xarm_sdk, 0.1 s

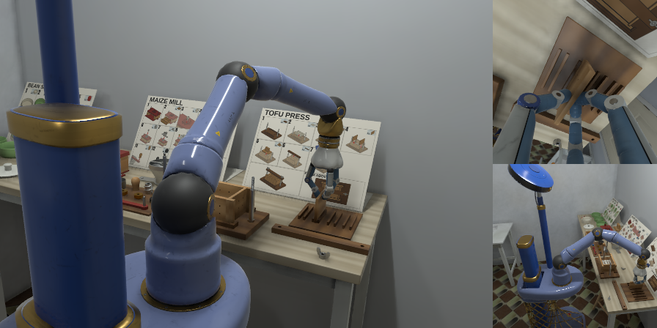R 620 -50 928, 0 0 -100, 14 -99 0, 4, tips 0 -14 144, 6 5 141, -6 5 142. Base. Camera -472 -459 1363, 81 50 -29, 54 -84 4
arm.set_servo_cartesian([620.0, -49.5, 928.1, 180.0, 0.2, 8.0])
arm.set_gripper_position(21)
arm.move_thumb(0.0, -14.3, 144.0)
arm.move_index(6.2, 4.8, 141.4)
arm.move_middle(-5.6, 4.6, 141.8)
base.move(0.0, 0.0, 0.0)

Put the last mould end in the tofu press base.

arm.set_servo_cartesian([620.1, -49.5, 934.3, 179.9, 0.2, 8.0])
arm.set_gripper_position(126)
arm.move_thumb(0.0, 12.2, 126.5)
arm.move_index(-19.3, -11.7, 117.9)
arm.move_middle(20.3, -12.3, 117.3)
base.move(0.0, -0.1, 0.0)
